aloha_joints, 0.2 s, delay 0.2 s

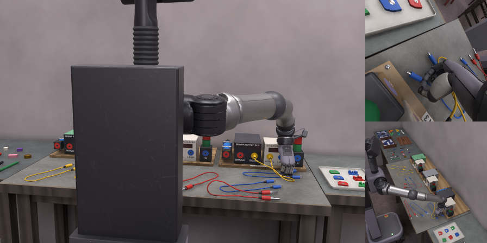R joints 96 45 44 42 122 79 -18, 533 -438 0, 40 5 -91, -91 -12 -40, 0, tips 14 30 91, 17 40 88, 5 37 57, -9 35 51. Torso joints 707. Base. Camera -902 -233 469, 97 14 -19, 14 -99 1
[1.669, 0.778, 0.767, 0.729, 2.124, 1.383, -0.322, 0.00, 0.014, 0.030, 0.091, 0.017, 0.040, 0.088, 0.005, 0.037, 0.057, -0.009, 0.035, 0.051, 0.707, 0.000, 0.000, 0.000]

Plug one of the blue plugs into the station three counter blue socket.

[1.667, 0.776, 0.769, 0.723, 2.126, 1.383, -0.325, 0.00, 0.016, 0.041, 0.085, 0.017, 0.036, 0.087, 0.005, 0.037, 0.056, -0.009, 0.035, 0.049, 0.707, 0.000, 0.000, 0.000]
